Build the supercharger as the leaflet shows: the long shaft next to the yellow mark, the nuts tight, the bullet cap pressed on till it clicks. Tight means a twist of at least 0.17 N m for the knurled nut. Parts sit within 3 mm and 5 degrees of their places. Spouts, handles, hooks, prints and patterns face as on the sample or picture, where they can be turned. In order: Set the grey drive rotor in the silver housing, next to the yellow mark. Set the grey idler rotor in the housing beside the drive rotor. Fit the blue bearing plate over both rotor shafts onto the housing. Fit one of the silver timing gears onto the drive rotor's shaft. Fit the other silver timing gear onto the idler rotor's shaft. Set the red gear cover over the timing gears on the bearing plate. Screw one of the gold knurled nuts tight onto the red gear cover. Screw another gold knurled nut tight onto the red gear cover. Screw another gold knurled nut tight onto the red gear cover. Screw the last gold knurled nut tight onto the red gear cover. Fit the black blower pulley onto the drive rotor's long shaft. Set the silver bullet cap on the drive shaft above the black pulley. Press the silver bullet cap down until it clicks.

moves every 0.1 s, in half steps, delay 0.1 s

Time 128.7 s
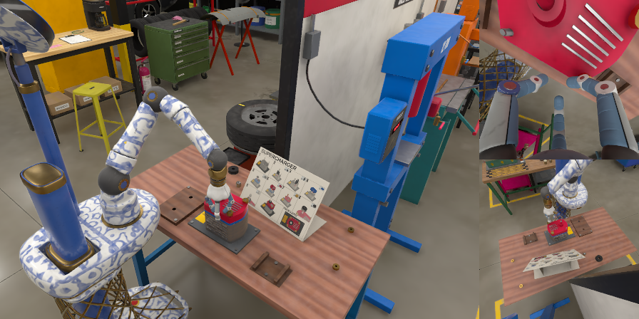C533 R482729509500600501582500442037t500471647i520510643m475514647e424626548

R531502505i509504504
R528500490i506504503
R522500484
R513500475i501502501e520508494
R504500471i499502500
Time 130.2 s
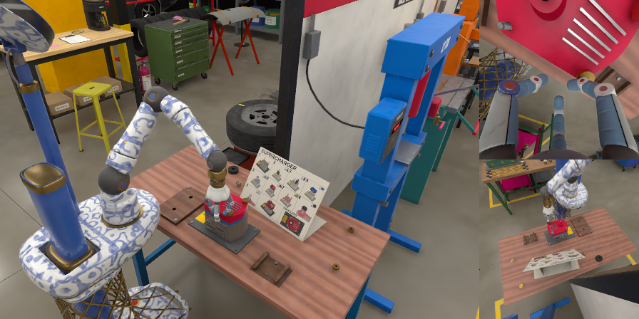C533 R481729507500600501582500442036t500471647i515514643m475514647e425625548

R528502516i512500504
R531502505i513503504
R530502491i512507504e523518501
R525502483i509507503
R516500474i504508502
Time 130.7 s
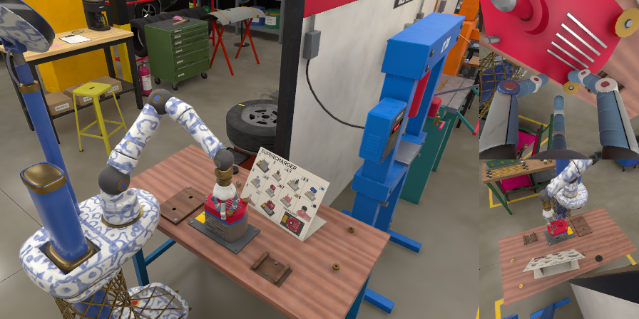C533 R487730509499600501582501443043t500471647i529510647m475514647e428628549

R506500472i501504501
R492500473i498503500
R482500477i495502499
R473500486i493500498
R470498498i493498498
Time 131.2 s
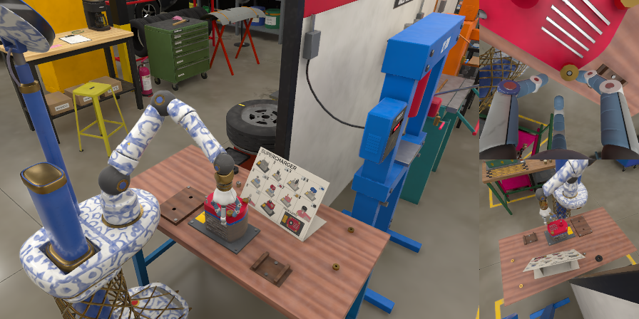C533 R487730503500600501582501442047t500471647i532520648m475514647e431629546

R472498510i493495498
R477500518i494493498
R485502529i496493499
R494502534i500493500
R508502532i505495501
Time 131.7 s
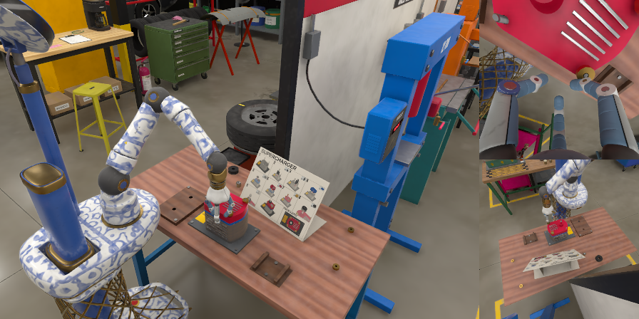C533 R481730506500600501581500442038t500471647i516518644m475514647e426626547

R519502526i509497502
R530502517i513499503
R532502507i514502504e520520509
R531502494i513506504
R526502485i509505503
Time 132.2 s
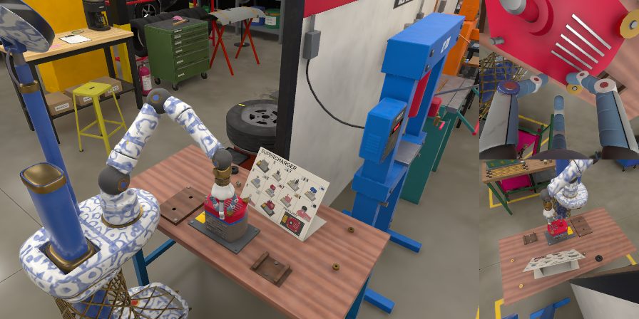C533 R486730510499600501582501443041t500471647i526508646m475514647e427628550

R515500487i504506502
Ri498504500
Ri494502499
R500500500
Ri495499499
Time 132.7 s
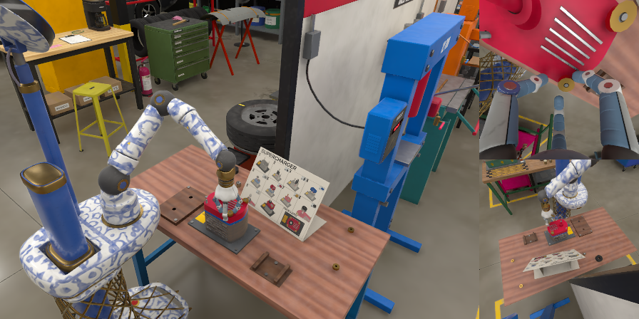C533 R489730508499600501582501443044t500471647i529515647m475514647e430630549

Ri495499499
R499498493i494499499
R500498480i494499499
R495500472i493499499
R486500472i493498498
R476500481i492497498
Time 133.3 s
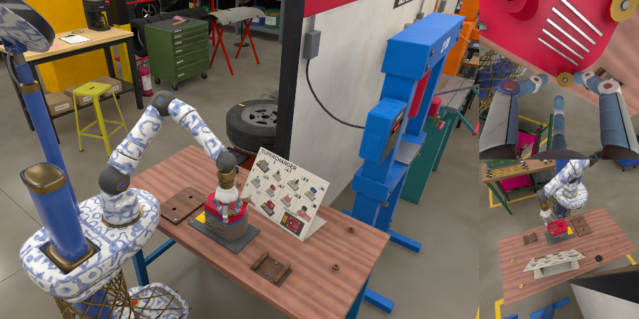C533 R489730505500600501582501442044t500471647i528517647m475514647e431629547

R471500492
R471500502i495495498
R475500513i498495499
R481500524
R489500530i503497501
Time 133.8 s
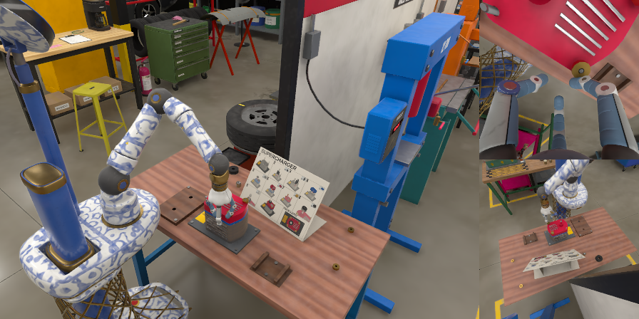C533 R483730503500600501582500442038t500471647i518516645m475514647e427626546

R502500531i506498502
R514502528i509499502
R524502519i511500503e509518515
R530502511i511503503
R529502498i509506503
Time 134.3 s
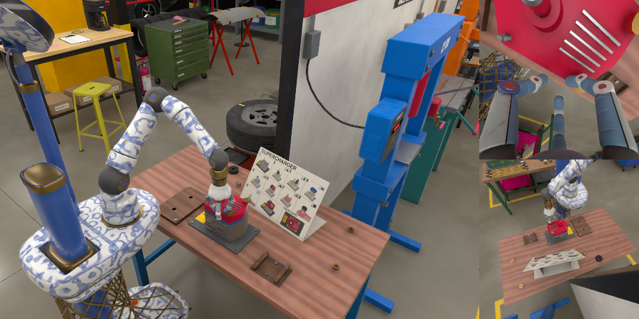C533 R483730510500600501582501442037t500471647i521508645m475514647e425627550

R526500485i507505502
R520498478
R510500472
R498500471i498503500
R487500475i495501499
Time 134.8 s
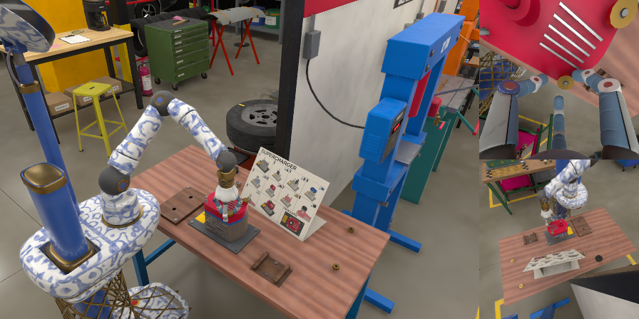C533 R489730507499600501582501443046t500471647i532514648m475514647e431630548

R477500482i492500498
R472500490i490498498
R469498502i491496498
R472498514i493494498
R481500524i495494498
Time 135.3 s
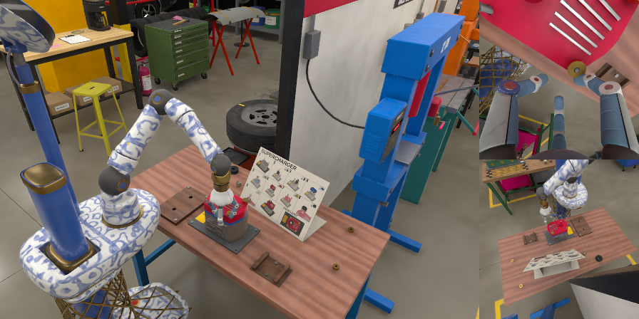C533 R484730502500600501582501442044t500471647i525520647m475514647e429627546

R488500532
R501502533
R513502530i506498502e500512520
R524502521i509499503
R530502511i511501504
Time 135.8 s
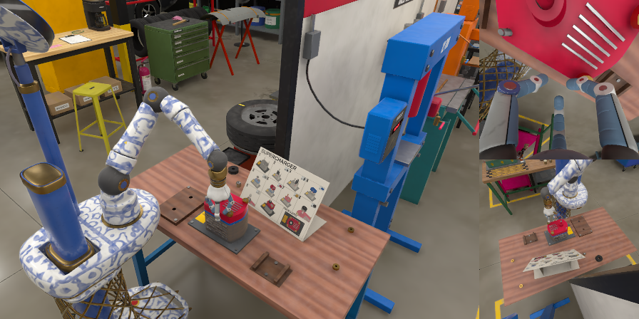C533 R482730509500600501582500442036t500471647i516512643m475514647e425626549

R531502498i511504504
R528500486i510507503
R520500478i507506502
R511500470i504505501
R498498471i500504500
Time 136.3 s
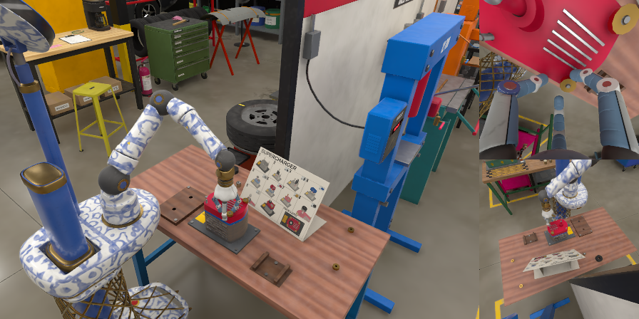C533 R488730508499600501582501443045t500471647i531512647m475514647e430629549

R487498475i496502500
R477500482i493502499
R472500490i491499499
R469500502i490496498
R472500514i492493498
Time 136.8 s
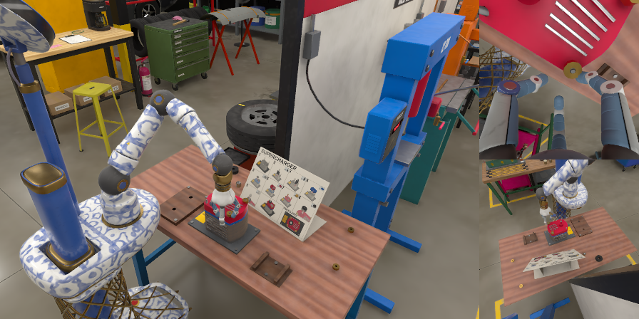C533 R485730502500600501582501442047t500471647i530521648m475514647e430627546

R481500524i492493498
R488500532i493489498e480502520
R500500535i499489499
R512502533i505491500
R523502523i509495502
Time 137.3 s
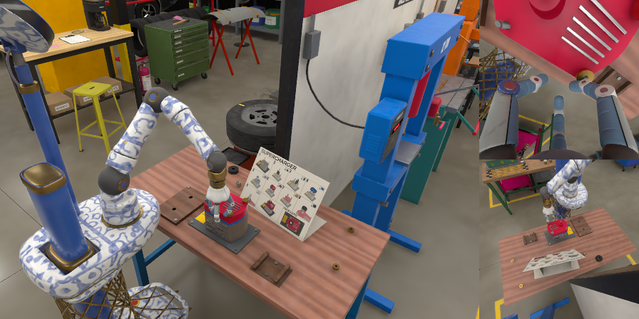C533 R481730507500600500581500442037t500471647i514517644m475514647e425626549

R529502513i513498504
R536502503i514500504
R545502496i515506505
R542504494i515507505
R522504494i505508502
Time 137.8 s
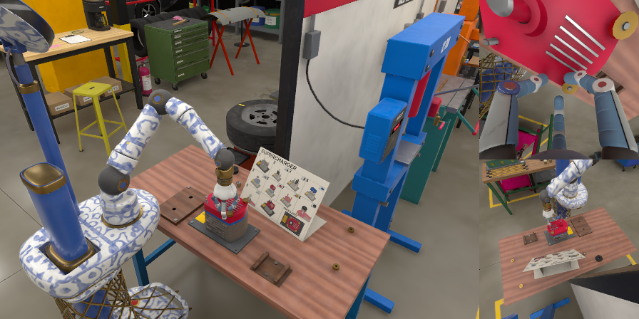C533 R489730510499600501582501443040t500471647i525507645m475514647e429630549

Ri500506501
Ri498507501
Ri498504501
Rt500503500i496503500m503499500
Rt500509500i491497500m508496500
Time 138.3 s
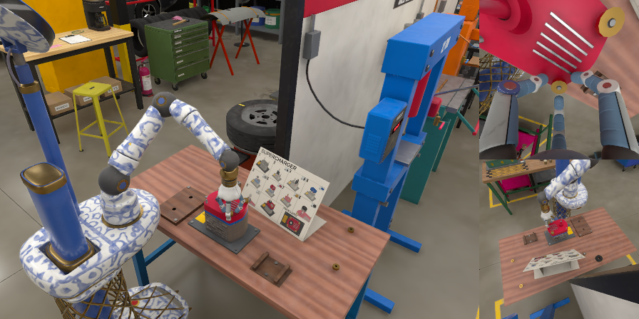C533 R492731509500600501582501443043t500471647i528515647m475514647e431631549

Rt500512500i488494499m511494500
Rt500512500i489493500m511494500
Rt500503499i496497498m504498498
Rt500508495i490494494m510494494
Rt500515491i481489488m519489487
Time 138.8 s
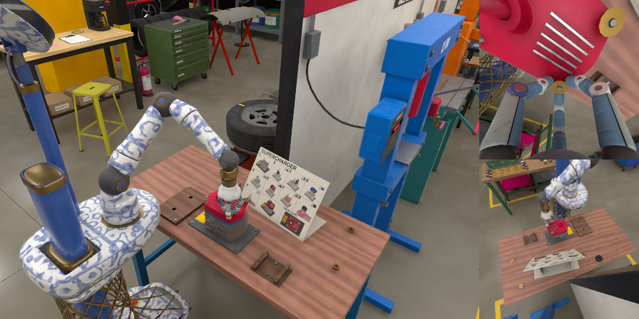C533 R491730509499600501582501442023t500481648i517510648m484510648e431631549

Ri483490490m517490489
Rt500514493m517491490
Rm516491491
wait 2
R500498500500526500500
R500498500500550500500
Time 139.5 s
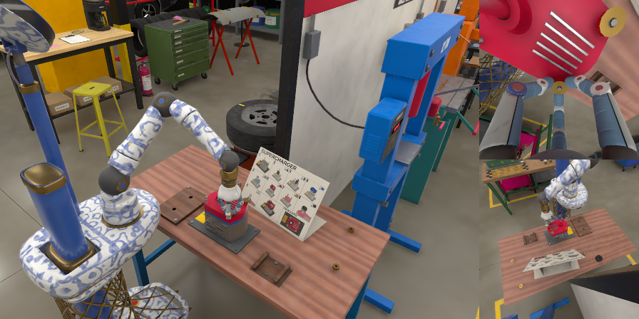C533 R492731509499600501581501441020t500482646i516510646m485508645e431631549

R502498501500562500500e502522525
R502498501500562500500t500514493i482491490m516489490
R502498501500562500500t500517492i479490488m518488489
R502498501500562500500t500519490i476489485m520486486
R502498501498552499500t500520489i475489484m520484485
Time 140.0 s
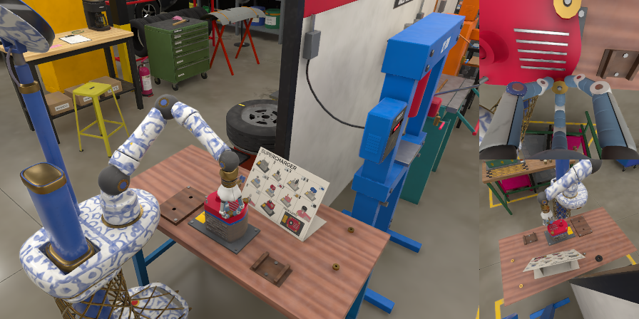C533 R491731509499600501538501408020t500482646i518507646m487510645e432636553

R502498501498542499500i474490484m519484486
R503500499500538500500i474492485m518482486e503516514
R501500498500538500500
R500498500500536500500t500519490i474496486m518479485
R498498499500536500500
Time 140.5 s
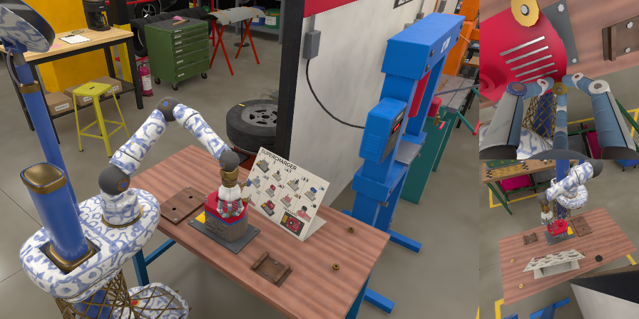C533 R492731510499600501501501400019t500483645i518503645m488513645e433640557

R498498499500536500500i473499486m516476485
R498498499500536500500m515474485
R498498499500528500500i472501486
R498498499500518500500i472502486m514473484
R498498499500514500500
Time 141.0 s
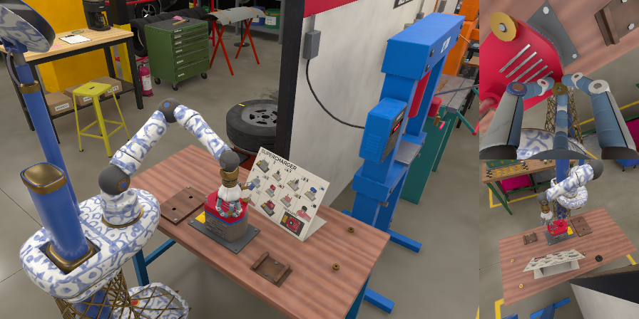C533 R492731510499600501474501404019t500483645i517503645m488514645e433642558

R498498499500514500500t501519490i471503486m514471484
R498498499498514499500e499510508
R498498499498512499500t501519490i471505487m513470484
R498498499500512500500
R498498499500514500500t501519490i471507487m513469483
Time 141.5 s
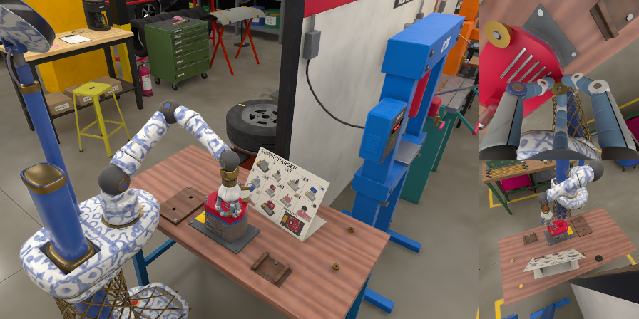C533 R492731510499600500464500407019t500483645i517503645m487513645e433644560

R498498499500514500500
R496498498500514500500
R500500500500500500500t501518490i470506486
hold
hold
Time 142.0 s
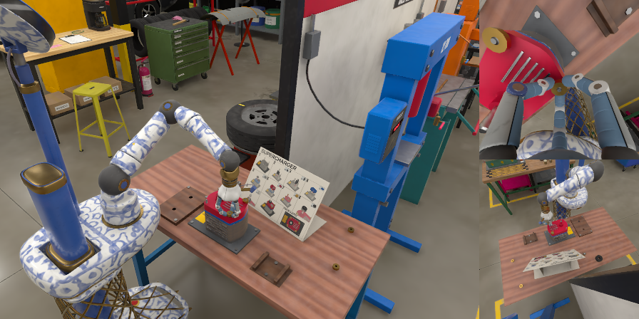C533 R492731510499600500459500409019t500483645i516505645m484510646e433644560

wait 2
R498498499t501515492i475500488m520479484
R498496499t500507497i491499496m507489495
Rt500499500i500501500m499500500
R498494499t500499500i501501500
Rt500499500i500502500m498500500
Rt500499500i500502500m498500500
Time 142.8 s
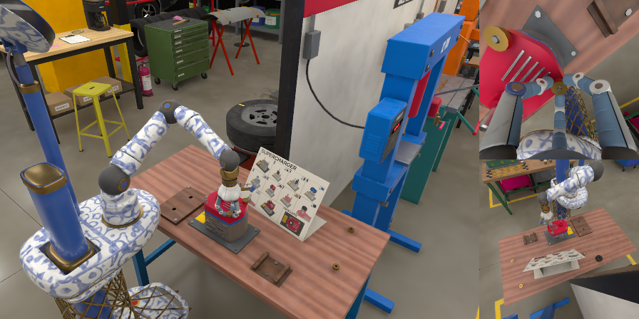C533 R492730510499600500459500409024t500481646i519505645m482511646e433644560

R500500500500500500500t500496500i502504500m496502500
R500500500t500493500i504507500m495502500
Rt500493500i505508500
Rt500495501i503505501
R500498500
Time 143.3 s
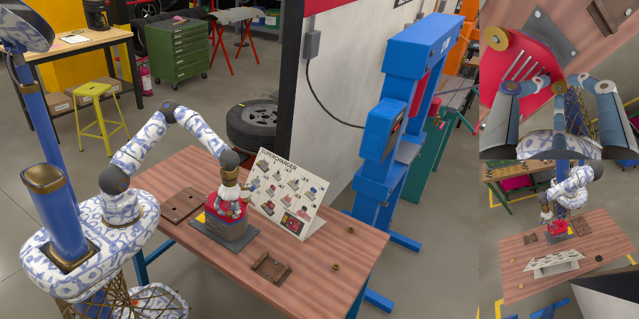C533 R492730510499600500459500409036t500474646i523512645m477513646e433644560

R500488500
R500476500t500499500m499501500
R500462500i500501500
R498454499
R500460500
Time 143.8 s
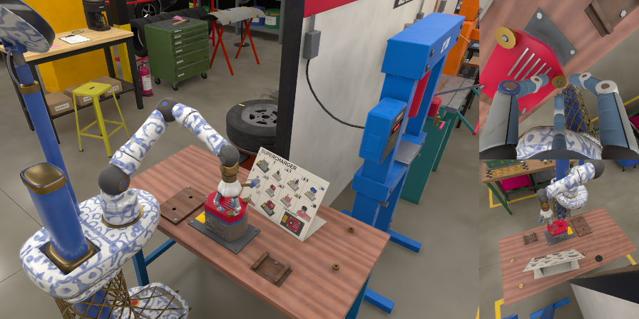C533 R492725510500600500459500409039t500472646i524514646m476514646e432642559

R500474500
R500488500
hold
R500498500
hold
hold
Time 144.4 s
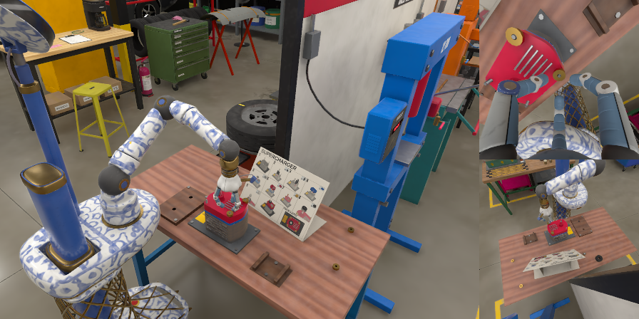C533 R492720510499600500459500409040t500472646i524514646m476514646e430639558

B501496500
B502490500
B502482500
B503475500
B505468500
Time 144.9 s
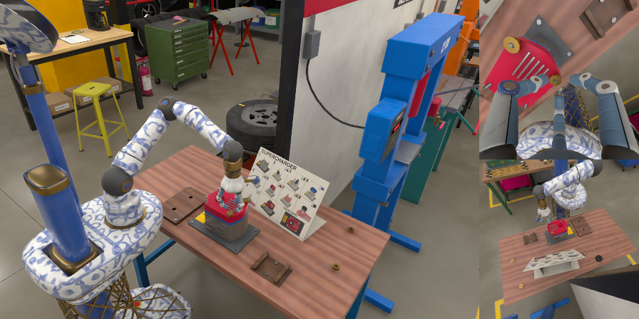C533 R496720507499600500459500409040t500472646i524514646m476514646e433639556

B506462500
B507456500
B508451501
B508446501
B509442500
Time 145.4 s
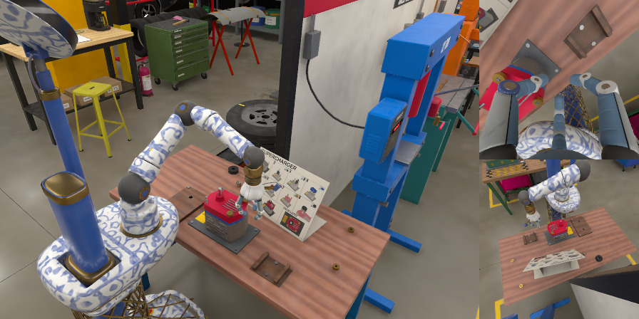C533 R516720496499600500459500409040t500472646i524514646m476514646e452639546

B509439500
B510437500
R500500500 B510435501
B510434500
B510434500
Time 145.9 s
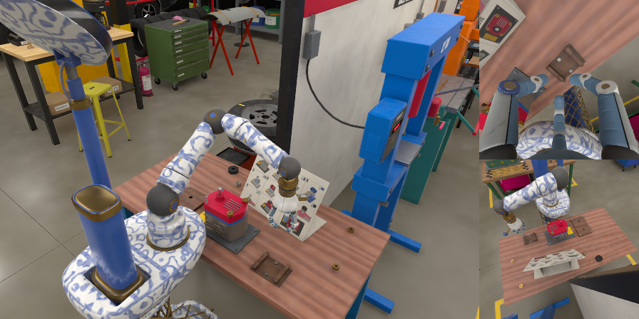C533 R545720480499600500459500409040t500472646i524514646m476514646e480639530

B510436500
B510438501
B509440501
B508444500
B508448500
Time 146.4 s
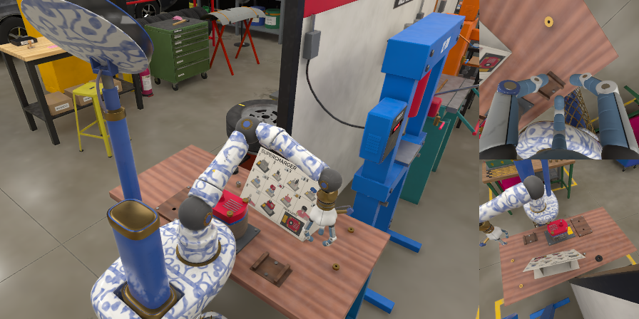C533 R574720464499600500460500409040t500472646i524514646m476514646e510639514

B507453500
B506459500
B505466500
B505472500
B504479500
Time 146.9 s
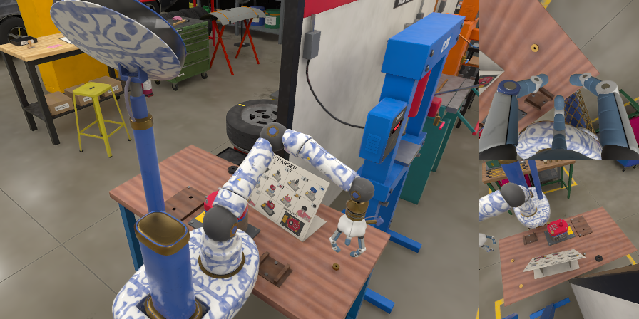C533 R594720453499600500460500409040t500472646i524514646m476514646e530639502

B502486500
B501493500
hold
hold
hold
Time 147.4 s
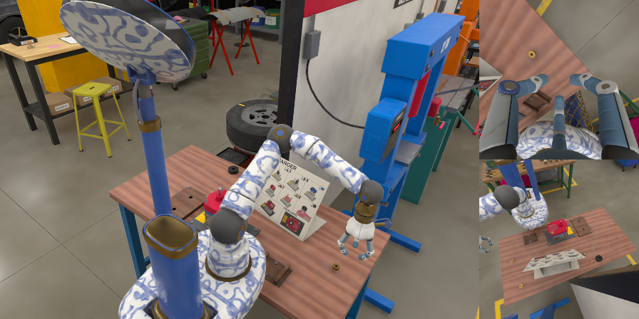C533 R598720451499600500460500409040t500472646i524514646m476514646e536639499

hold
hold
R503500512500492500500
R510502528500486500500
R521514553500482500500
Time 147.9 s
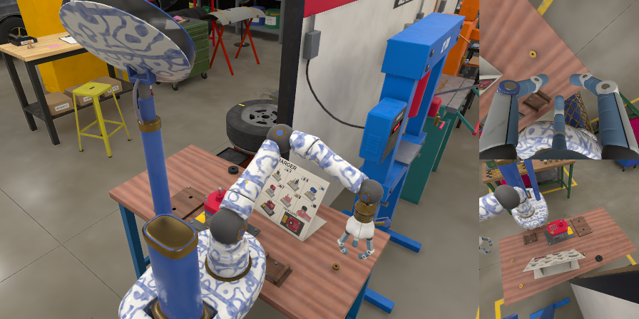C533 R599720452499600500463500407040t500472646i524514646m476514646e536639499

R528528571500482500500
R532538586500482500500
R533542589501482498500e499536528
R535544589503480499500e501538527
R533546589503480499500e506538522
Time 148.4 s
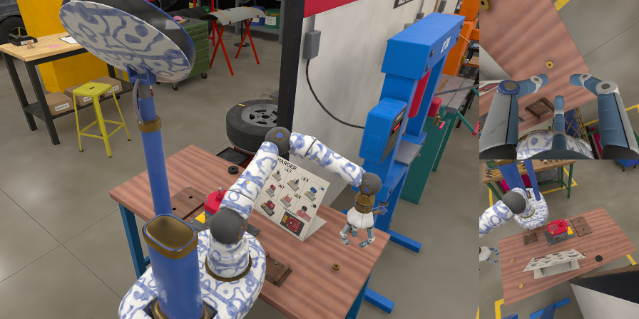C533 R606728472499600500479500402040t500472646i524514646m476514646e535644505

R533548589501482498500
R533548589501482498500
R533548589501482498500
R534548587503482499500
R533550589503482499500e518552510
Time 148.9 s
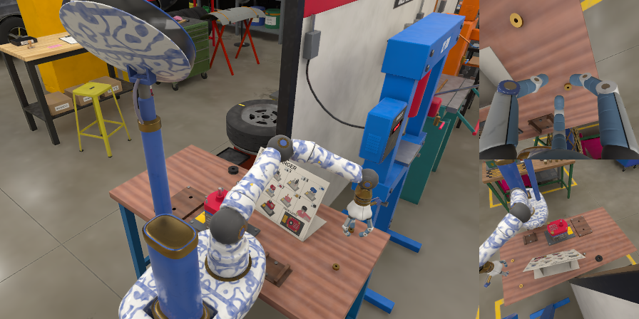C533 R614741496499600500495500400040t500472646i524514646m476514646e537655510

R532550586503482499500e520558509
R532552586501482498500
R533554584501482498500
R530552576503482499500
R526546566503482499500
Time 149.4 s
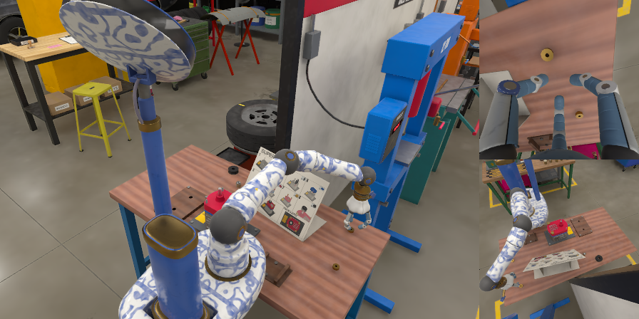C533 R622755519499600500512500401040t500472646i524514646m476514646e544670511

R518536545503482497500
R511526524503482497500
R507512509501488498500
hold
hold
